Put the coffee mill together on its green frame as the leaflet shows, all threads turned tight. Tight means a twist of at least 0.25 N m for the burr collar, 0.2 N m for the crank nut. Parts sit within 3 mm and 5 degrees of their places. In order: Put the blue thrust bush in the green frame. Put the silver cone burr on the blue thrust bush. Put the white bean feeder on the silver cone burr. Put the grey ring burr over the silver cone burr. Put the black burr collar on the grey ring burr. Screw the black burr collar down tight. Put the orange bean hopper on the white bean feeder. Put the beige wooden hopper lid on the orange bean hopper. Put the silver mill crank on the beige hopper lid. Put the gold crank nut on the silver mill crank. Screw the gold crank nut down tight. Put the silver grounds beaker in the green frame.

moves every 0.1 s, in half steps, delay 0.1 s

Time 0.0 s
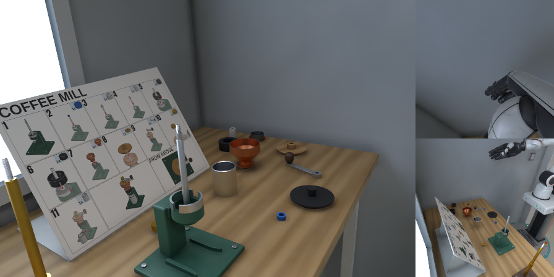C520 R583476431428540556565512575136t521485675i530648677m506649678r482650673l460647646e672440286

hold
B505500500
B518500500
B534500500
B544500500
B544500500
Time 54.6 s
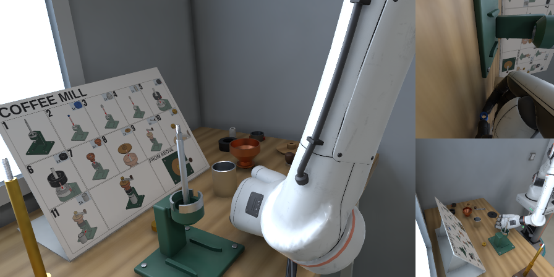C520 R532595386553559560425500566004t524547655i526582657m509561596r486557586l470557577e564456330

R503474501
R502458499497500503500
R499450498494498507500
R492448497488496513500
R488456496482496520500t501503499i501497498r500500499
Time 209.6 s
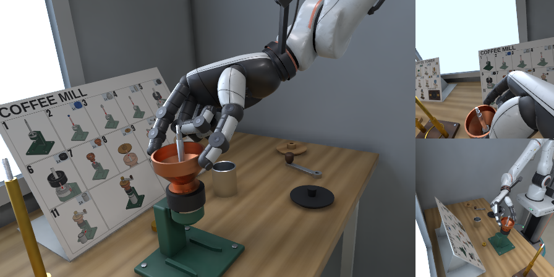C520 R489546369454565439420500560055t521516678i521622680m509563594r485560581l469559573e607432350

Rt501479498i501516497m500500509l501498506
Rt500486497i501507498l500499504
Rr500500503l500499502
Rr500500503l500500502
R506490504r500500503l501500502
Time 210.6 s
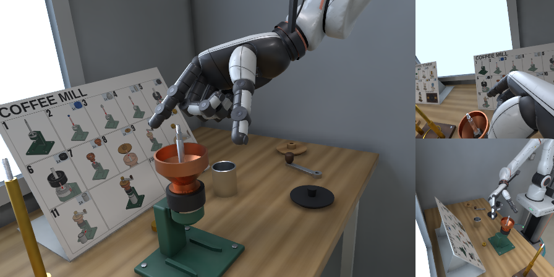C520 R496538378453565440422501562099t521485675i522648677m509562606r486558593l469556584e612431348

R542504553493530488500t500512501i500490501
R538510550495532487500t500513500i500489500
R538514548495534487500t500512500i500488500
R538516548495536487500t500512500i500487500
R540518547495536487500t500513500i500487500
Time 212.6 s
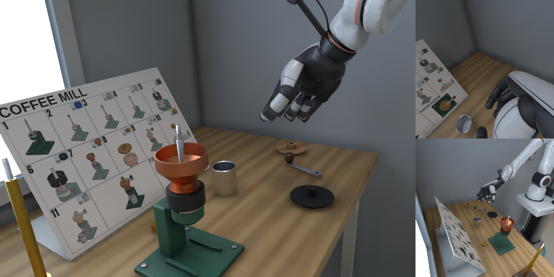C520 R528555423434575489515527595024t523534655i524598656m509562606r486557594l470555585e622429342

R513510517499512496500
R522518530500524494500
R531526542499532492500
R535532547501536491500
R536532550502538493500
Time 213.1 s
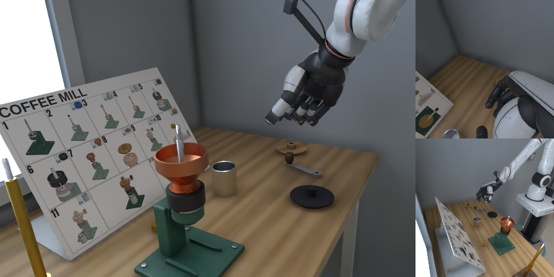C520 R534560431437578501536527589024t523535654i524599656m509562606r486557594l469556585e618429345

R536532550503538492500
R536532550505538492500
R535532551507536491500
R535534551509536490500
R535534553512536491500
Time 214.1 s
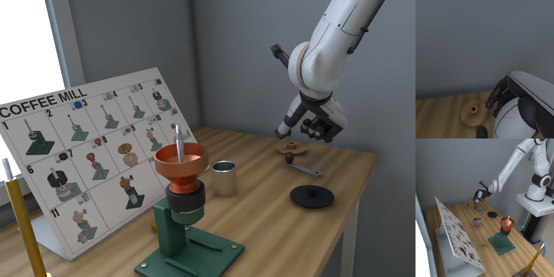C520 R555579461466581548586507550024t523535654i524599656m509562606r486557594l469556585e595441367

R521522533513522495500
R514514520509514496500
R507506508506506498500
hold
hold
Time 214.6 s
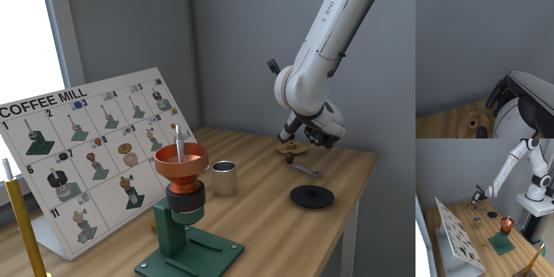C520 R560584468476578559593500538024t523535654i524599656m509562606r486557594l469556585e586449375

R495506515
R488516530
R487526537
R488530535
R494532524503500501500
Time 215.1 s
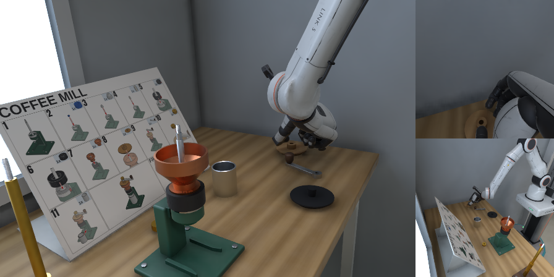C520 R557588475477578558593500537024t523535654i524599656m509562606r486557594l469556585e584454379

R497528510
R500516500
hold
hold
Rt501503500i500497500
Rt501505500i500495500
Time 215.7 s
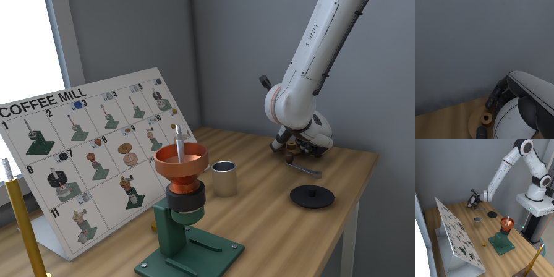C520 R557594477476577559593500537024t523535654i524599656m509562606r486557594l469556585e581459383

Rt501505500i501495500
Ri501495500
Rt500502500i501495500
Ri500495500
Rt500502500i500495500
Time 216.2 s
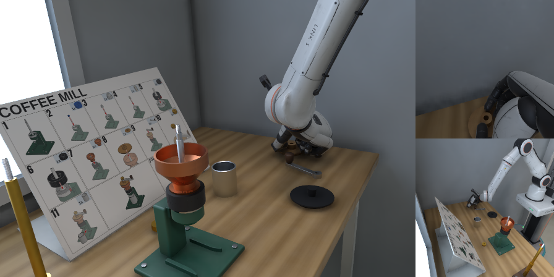C520 R557594477476577559593500537016t524540654i525593657m509562606r486557594l469556585e581459383

Rt500503500i500495500
Rt500503500i501495500
Rt500500501i501494500
Rt500502499i500496498m500500499r500500498l501500499
Rt501507497i501494496m500500495r500500496l501500496
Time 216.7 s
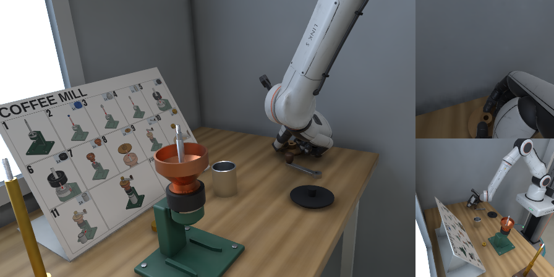C520 R557594477476577559593500537010t524543655i525586658m509562606r486557594l469556585e581459383

Rt501511495i501492494r500500496
Rm500500495r500500496l501501496
Rt501511496i502490496m500500495r500500496l501501496
Rr500500496
Rt501510497m500500496r500501496l500501497
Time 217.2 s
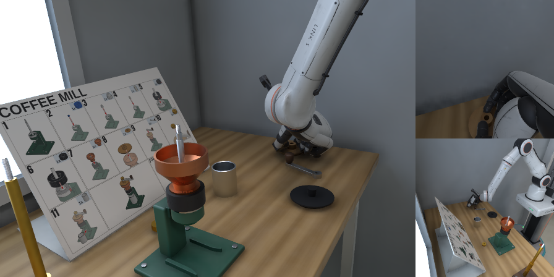C520 R557594477476577559593500537008t525544654i525585656m509562599r486557588l470557579e581459383

R502494499m500500496r500501496l500501497
R502480499
R500460496500498500500m500500496r500501496l500501497
R491440488498490501500
R481430479497482499500m500501497r499501497l500501498
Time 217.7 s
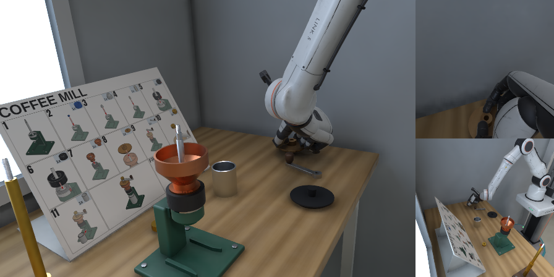C520 R557591477476577559593500538008t524544654i526585656m509562593r486558583l470558575e583456381

R471430470497472499500m500502498r499502498
R466436462497466499500
R465442453497464499500
R465446447497462499500
R463450443496462501500
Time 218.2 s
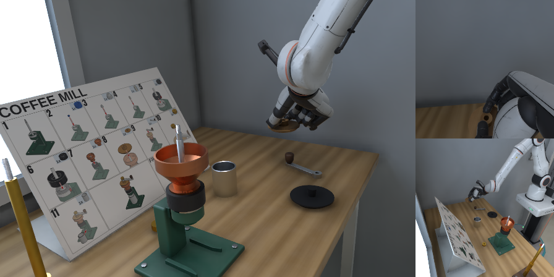C520 R547571468462579549579500561009t524544654i526585656m509564589r486560580l469559573e594442368

R461452442496462501500
R460454440496462500500
R459456439496462500500
R459456439498462501500
R460458440496462501500
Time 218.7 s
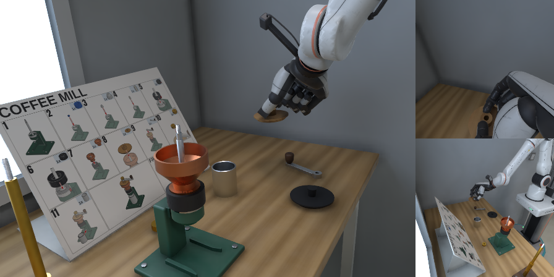C520 R535559451449580531553502585009t524544654i526585656m509564589r486560580l469559573e607433354

R460460440496462500500
R462462440496462501500
R464462439496462501500
R465464443498462501500
R465466443498462501500
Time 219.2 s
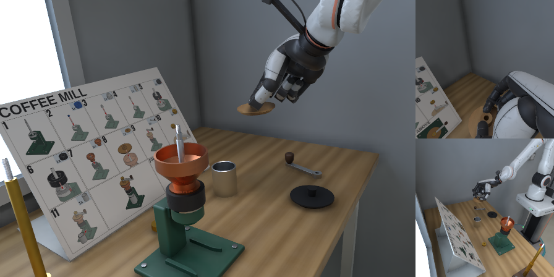C520 R523548433442581510521503598009t524544654i526585656m509564589r486560580l469559573e618429344

R469468441496462501500
R470468443497460503500
R471474447499464503500
R478480459499472503500
R485484473497482503500
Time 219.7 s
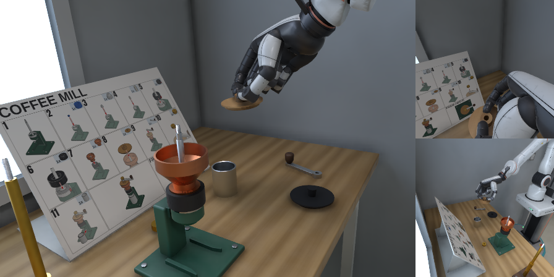C520 R514540417442581489486504599009t524544654i526585656m509564589r486560580l469559573e625429338

R491488482496486501500
R491490482498486501500
R490490480498486501500
R487488473498484501500
R480486459499474503500
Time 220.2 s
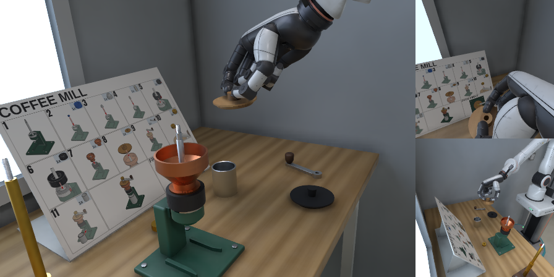C520 R510537410444580479471505596009t524544654i526585656m509564589r486560580l469559573e626428337

R473484446500466504500
R470482443500464504500
R471484441500462504500
R471486441500462504500
R474486444500464504500
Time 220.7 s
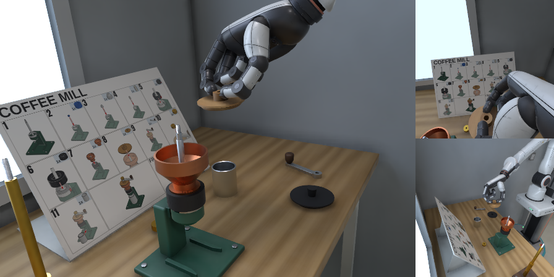C520 R503534394451579463444503582009t524544654i526585656m509564589r486560580l469559573e625429338

R477486445498464505500
R479490452498468505500
R485492467498478505500
R494494479500486504500
R498496490499494503500t502511496r500502499
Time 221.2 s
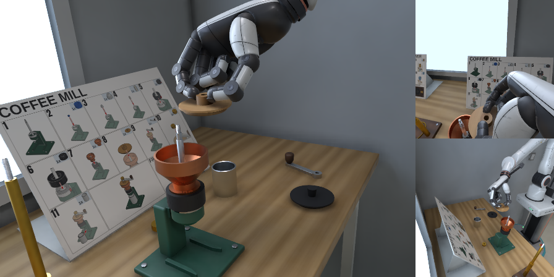C520 R497531381461578451423501564009t524544654i526585656m509564589r486560580l469559573e621429341

hold
hold
R493500488
R480502471
R470502460t499505499i500495499
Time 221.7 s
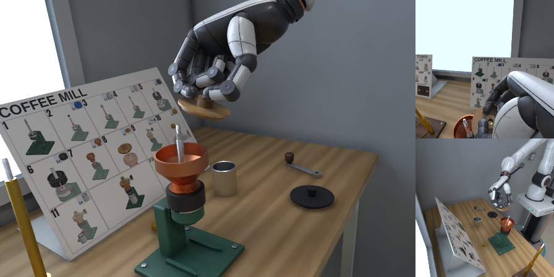C520 R496531378462577449420500560000t526552651i527578653m509564589r486561579l469559572e620429341

R466502455t499503500i500496500
R476500464t498497504i499501504m500498516r500496515l501496512
R492498484t499500504i500500504
Rt499502503
R503498501500500500500t500504501
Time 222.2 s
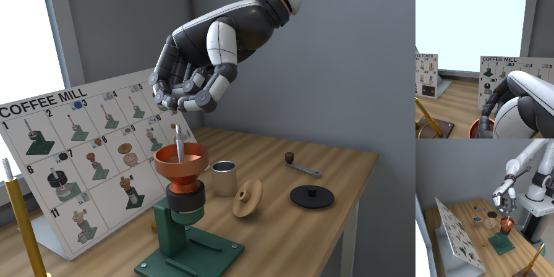C520 R489532369462577449420501560000t525554654i527576656m509561602r486557591l470555582e619429341

Rt500501499i500499499
Rt500503498i500496498m500500499r500500499l500500499
R508502503498504501500t500499499i500500499m500500499
R514504508497512499500t499489500i498512500m500500501l501500500
R522510513494522496500t499481501i497522500r500500501l501500501
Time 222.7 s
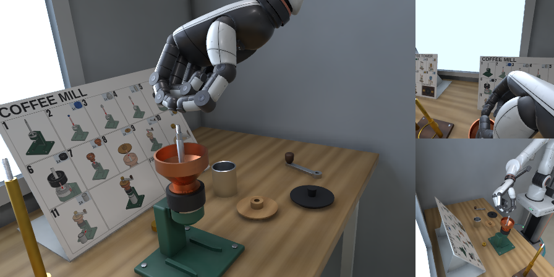C520 R489532369461577449421501561000t524556654i527574657m509562604r486557593l469555584e619429341

R528514517492528495500t499481502i497520500
R531520520490532495500t500488502i498512500
R531524520492534495500t500496500
R531530518492536495500t500499499
R531530518492536495500
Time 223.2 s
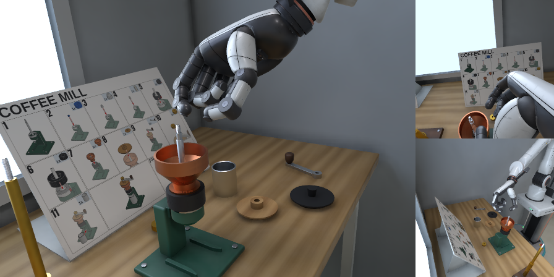C520 R496537374452575455440510580024t523535656i524598657m509562606r486557594l470555585e625429338

R531534518491536493500
R531536518491536493500
R528536517493536492500
R528536517493536492500
R528540517493536492500
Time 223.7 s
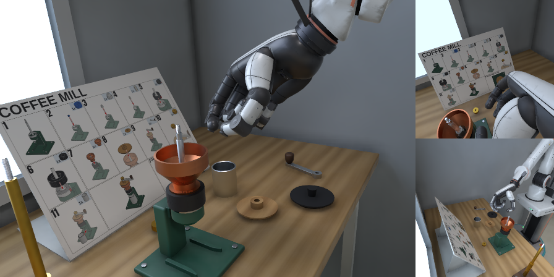C520 R503544379442574465468519593024t523535655i524598657m509562606r486557594l470555585e627428336

R528542517495536493500
R527542515497536493500
R525542516496536491500
R526542518498536490500
R525544516501536491500
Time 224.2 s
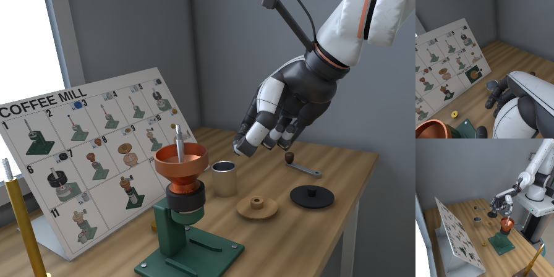C520 R511557385438577484507526596024t523535655i524598657m509562606r486557594l470555585e622429338

R525544514503536490500
R524542517505536490500
R524544517506536489500
R524544517509536490500
R523544515511534489500
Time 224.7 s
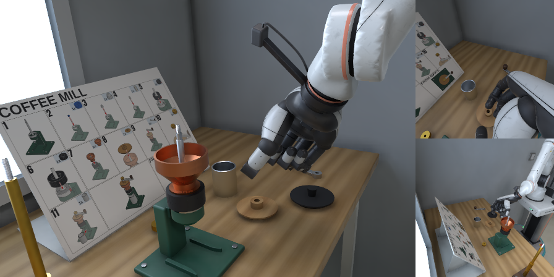C520 R518569391443582507542521588024t523535655i524598657m509562606r486557594l470555585e608431340

R520544514513534489500
R520542514515532490500
R520540514515528490500
R515532511513522491500
R512522508510516494500
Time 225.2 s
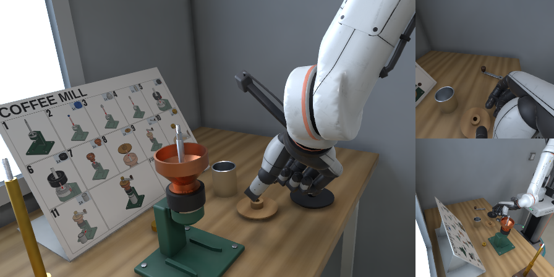C520 R525580395456584531566507575024t523535655i524598657m509562606r486557594l470555585e587439340

R508512503
hold
R503498501500500500500
hold
R501500502
R491506510
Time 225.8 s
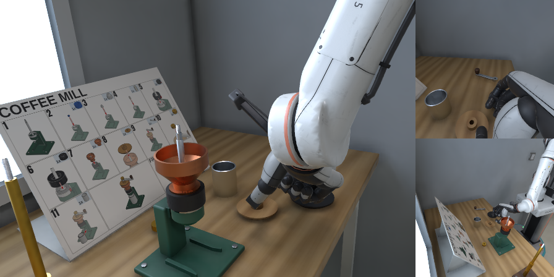C520 R527584397463584540573500568024t523535655i524598657m509562606r486557594l470555585e580442340

R482514520
R478522526
R476530526
R484530519
R495528508
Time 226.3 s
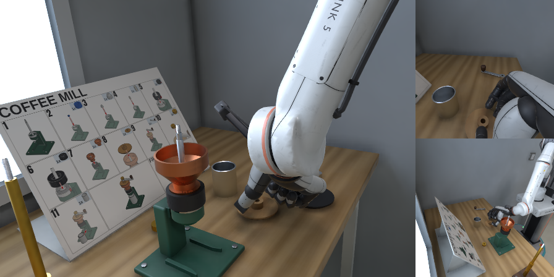C520 R521590403463584540573500568024t523535655i524598657m509562606r486557594l470555585e574447343

R501518502
hold
hold
Rt501503500i500498500
Rt501506500i501495500
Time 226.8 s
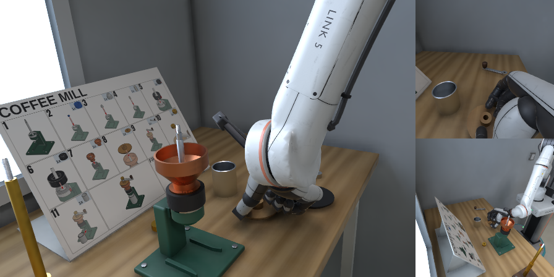C520 R521594403463584540573500568024t523535655i524598657m509562606r486557594l470555585e570450344

Ri501495500
Ri501495500
Ri500495500
Rt500501500i500495500
Rt500502500i500495500
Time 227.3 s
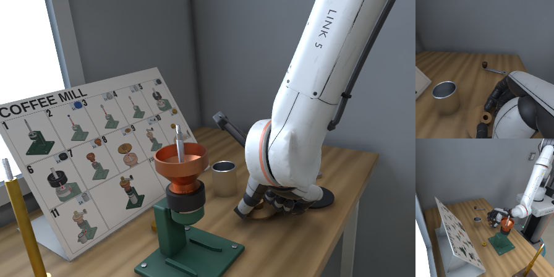C520 R521594403463584540573500568014t524541655i525591657m509562605r486557594l470555585e571450344

Rt500503500i501495500
Rt500504500i501495500
Rt500500499i500499499
Rt500502498i500497498m500500498r500500498l500500499
Rt501505497i501494496m500499495r500500496l501500496
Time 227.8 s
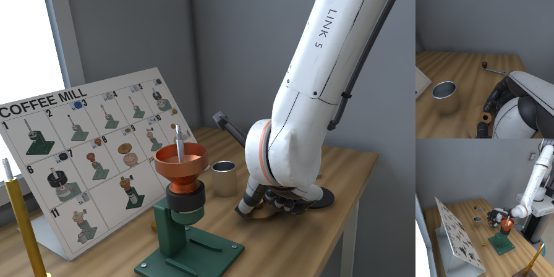C520 R521593403463584540573500568011t524542655i525587657m509561605r486557594l470555585e571450344

Rt501507497i501493497r500500496
Rm500500495r500500496l501501496
Rt501508498i501493498m500500495r500500496l501501496
Rr500500496
Rm500500496r500501496l500501497
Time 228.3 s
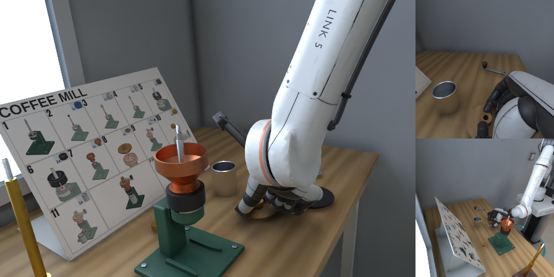C520 R521594403463584540573500568008t525544654i525585656m509561597r486557587l471556578e571450344

R502496499m500500496r500501496l500501497
R502482499
R502466499m500501496r499501496l500501497
R501446497497492503500
R498434494494484507500
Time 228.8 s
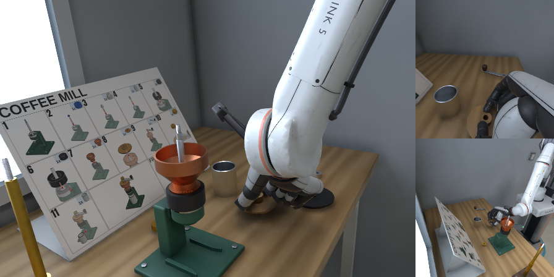C520 R521589403462584540573500569008t525544654i525586657m509562591r486558582l470558574e573448344

R496432491490476508500m500502498r500502498l500501499
R492438486489470511500
R490440485492466512500
R491440487492466512500
R491440487494466511500
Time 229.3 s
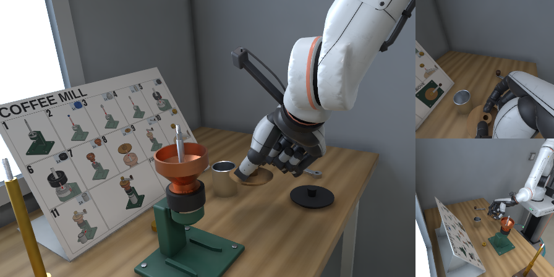C520 R517571399446582520551512585010t525544654i525585657m509564589r486560580l469559572e596434342

R490440485495464510500
R487440483498464511500
R488440485500464511500
R485442484502464510500
R485442482504464509500
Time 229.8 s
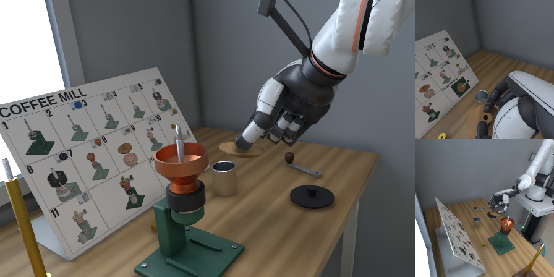C520 R512554394436576498518518597010t525544654i525585657m509564589r486560580l469559572e619429339

R482444481505466507500
R479446480507466506500
R477448479508464505500
R478452476508464503500
R475456475507464502500
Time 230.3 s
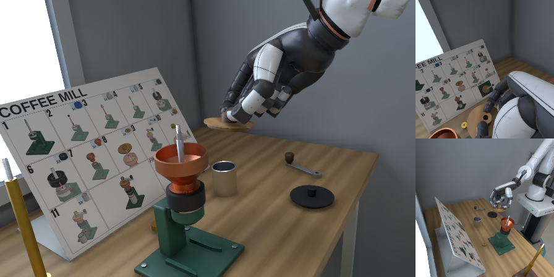C520 R506540387436574480484512598010t525544654i525585657m509564589r486560580l469559572e632429334

R473460474509464501500
R470462473509464501500
R469466469508464499500
R468472467508464499500
R468476467509466496500
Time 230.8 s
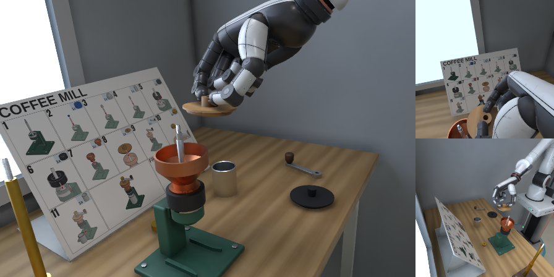C520 R499532379444576467454505589010t525544654i525585657m509564589r486560580l469559572e633429333

R466482468509466496500
R466486468507464497500
R467492470507466497500
R470494473505470496500
R479504478503478497500
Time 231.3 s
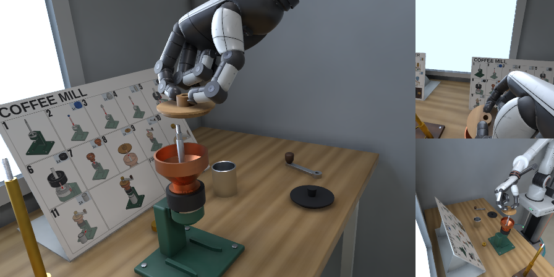C520 R490529369462583458426500567010t525544654i525585657m509564589r486560580l469559572e626428337

R489516487502488499500
R496514495
hold
hold
hold
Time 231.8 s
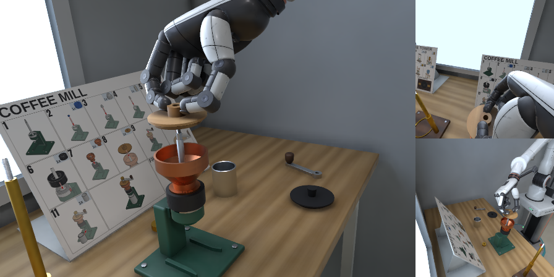C520 R488531366467584456420500560010t525544654i525585657m509564589r486560580l469559572e621429339

R500500500
R500502500
R498506501
R499508503
R501508502
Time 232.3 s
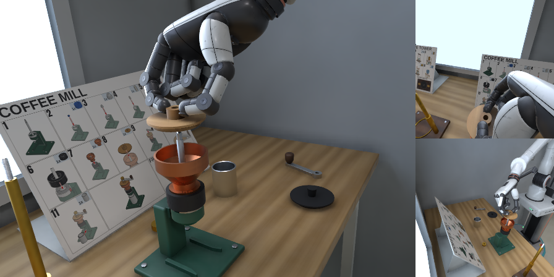C520 R487532367467584456420500560010t525544654i525585657m509564589r486560580l469559572e620429340

R503508501
R502508499
R502508499
R503510501
R503510501
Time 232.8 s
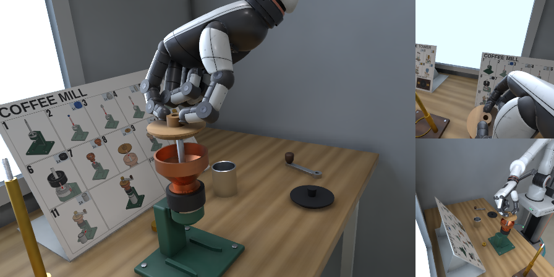C520 R487535367467584456420500560010t525544654i525585657m509564589r486560580l469559572e618429340

R503508501
R502508499
R502508499
R502508499
R503508501
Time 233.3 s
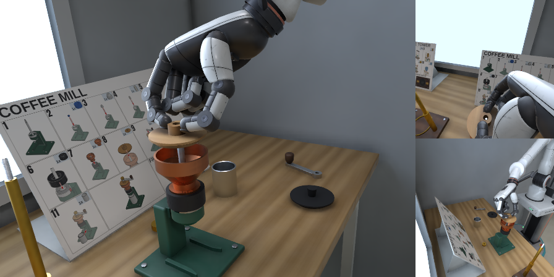C520 R487538367467584456420500561010t525544654i525585657m509564589r486560580l469559572e616429341

R503508501
R501510502
R500510500
R502508499
R503504501
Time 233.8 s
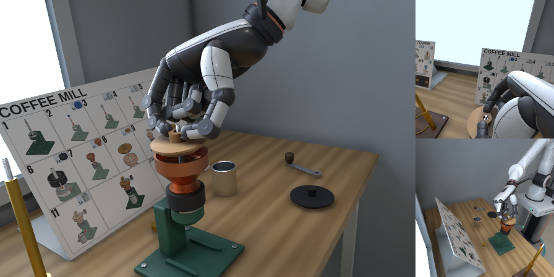C520 R487541367467584456420500561010t525544654i525585657m509564589r486560580l469559572e615430342

hold
Rt500507498i501492496r499501499
hold
hold
R500504500
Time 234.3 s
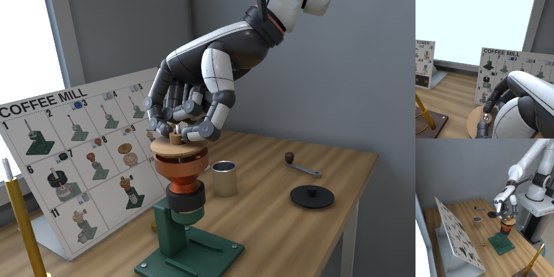C520 R487542367467584456420500561010t525543655i525585656m509564589r485561579l469559572e614430342

R500510500
R502514499
R503514501501498502500t500506498i501494497r500501500
Rt500502499i500497499
R500502500t500499500i500501500r500500499
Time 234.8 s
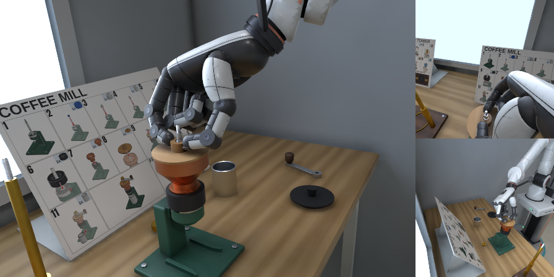C520 R487545367467584456420499560010t524543655i525585656m509564589r485561579l469559572e613430343

Rt500499500r500499500
Rt500499500i500502500
Rt500498500i500502500
Rt500496500i499505500m500500501l500500501
Rt500496500i499505500m500499507r500499502l500499502
Rt500499500m500497510r500498509l501497507
